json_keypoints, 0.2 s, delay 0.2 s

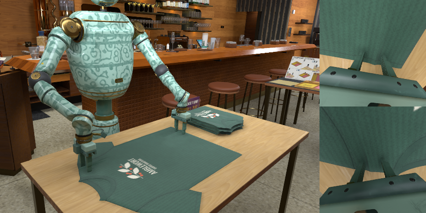R 383 -414 14, 0 -1 -100, 99 -12 0, 46. L 455 189 14, -1 0 -100, -99 12 1, 47. Base. Camera 1234 -978 597, -60 74 -30, 77 63 3
{"right": {"points": [383.0, -413.4, 134.3, 350.6, -410.4, 14.2, 416.2, -418.2, 14.5]}, "left": {"points": [455.9, 189.9, 134.4, 421.9, 193.3, 14.6, 488.4, 185.3, 14.2]}, "base": [0.0, 0.0, 0.000]}

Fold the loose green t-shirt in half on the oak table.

{"right": {"points": [382.7, -413.1, 131.5, 352.3, -410.4, 11.3, 413.9, -417.7, 11.6]}, "left": {"points": [455.5, 190.0, 131.1, 424.0, 193.3, 11.3, 484.9, 186.0, 10.8]}}
